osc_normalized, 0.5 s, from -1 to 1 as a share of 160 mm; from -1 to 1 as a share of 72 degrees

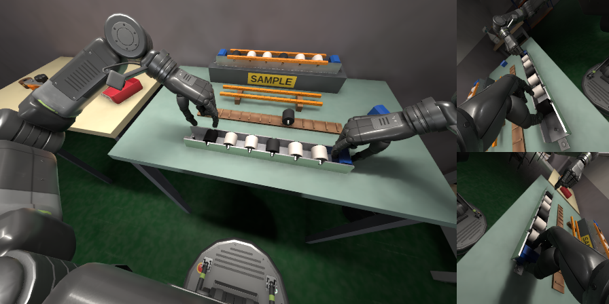R 447 -211 34, 4 3 -100, 2 100 3, 15, tips 18 24 124, 18 63 125, 7 45 63, -11 43 56, -22 42 50. L 441 168 91, 0 -9 -100, 0 100 -9, 28, tips 15 -17 124, 15 -77 126, 6 -43 74, -10 -40 66, -21 -39 59. Base. Camera 161 20 386, 55 17 -82, 23 -97 -4

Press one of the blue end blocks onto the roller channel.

[0.004, -0.006, 0.022, 0.000, 0.000, 0.000, 0.99, 0.001, -0.087, 0.040, -0.009, 0.081, 0.044, 0.000, 0.000, 0.000, 0.000, 0.000, 0.000, 0.000, 0.000, 0.000, 0.002, -0.002, -0.001, 0.000, 0.000, 0.000, 0.42, 0.000, 0.000, 0.000, 0.000, 0.000, 0.000, 0.000, 0.000, 0.000, 0.000, 0.000, 0.000, 0.000, 0.000, 0.000, 0.000, 0.000, 0.000]
